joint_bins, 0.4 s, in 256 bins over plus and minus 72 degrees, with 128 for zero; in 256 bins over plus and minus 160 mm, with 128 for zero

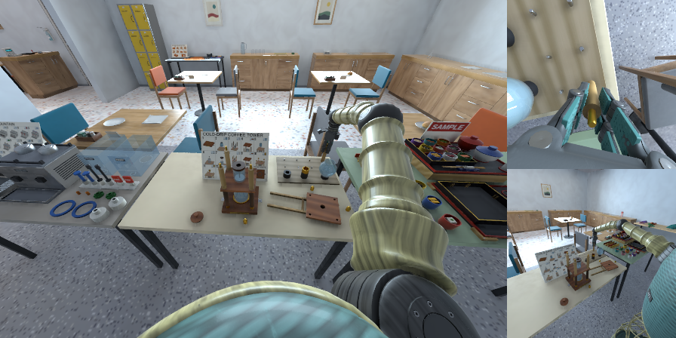R joints 108 51 10 40 -28 -64 -65, 751 -914 115, 0 -1 -100, 49 -87 1, 20. Torso joints 634. Base. Head -27 41. Camera 126 -58 772, 67 -33 -66, -45 -89 -1

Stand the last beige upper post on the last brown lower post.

131 128 127 129 127 127 129 0 128 128 128 128 128 128
